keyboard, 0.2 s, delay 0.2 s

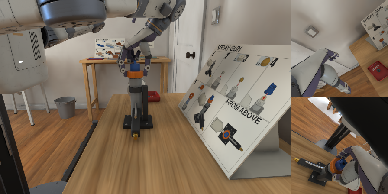R -33 94 547, 0 100 0, -100 0 5, 46, tips 15 17 124, 24 78 125, 6 78 125, -10 40 63, -21 39 57. L 1 -102 926, 0 100 0, -100 0 -4, 96, tips 15 12 123, 21 -106 124, 4 -106 125, -13 -107 122, -28 -104 102. Camera 276, 0 31 95, 100 1 0

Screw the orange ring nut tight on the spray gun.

R> e23 x15 ring 0 0 -3 little 0 0 -2
